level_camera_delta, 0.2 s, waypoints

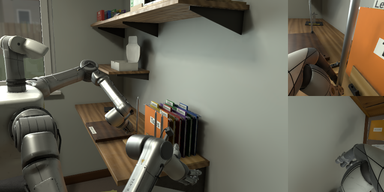R 162 406 788, 45 17 88, 55 71 -43, 104, tips 9 -10 133, 25 112 135, 7 113 135, -11 113 131. L -36 522 1309, 61 78 15, 25 0 -97, 0, tips 17 -40 134, 17 -62 135, 7 -48 68, -11 -47 60. Base. Camera 619, 0 22 98, 100 -2 0

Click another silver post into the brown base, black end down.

R500500500500499499500i500500500r500500500 L478494594500482500500t504467483i506532482m500501500r500501500 B500500500
